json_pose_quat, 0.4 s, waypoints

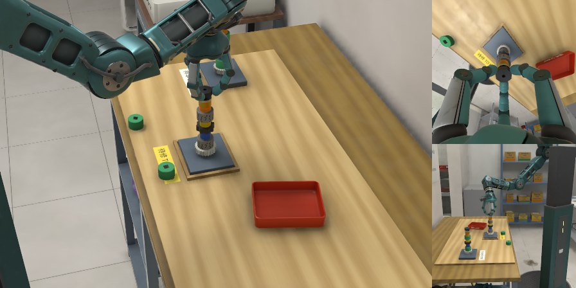R 89 518 194, 1 0 -100, 97 -24 1, 26, tips 0 -22 152, 19 11 152, -18 10 151. Base. Camera 878 -333 962, -52 59 -62, 75 67 0
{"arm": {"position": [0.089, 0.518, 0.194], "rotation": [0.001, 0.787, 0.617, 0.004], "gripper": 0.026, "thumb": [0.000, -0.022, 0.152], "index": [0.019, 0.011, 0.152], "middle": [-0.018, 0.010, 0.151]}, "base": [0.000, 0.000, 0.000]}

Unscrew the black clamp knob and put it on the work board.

{"arm": {"position": [0.088, 0.518, 0.194], "rotation": [0.001, 0.627, 0.779, 0.001], "gripper": 0.025, "thumb": [0.000, -0.023, 0.152], "index": [0.020, 0.011, 0.152], "middle": [-0.019, 0.010, 0.151]}}
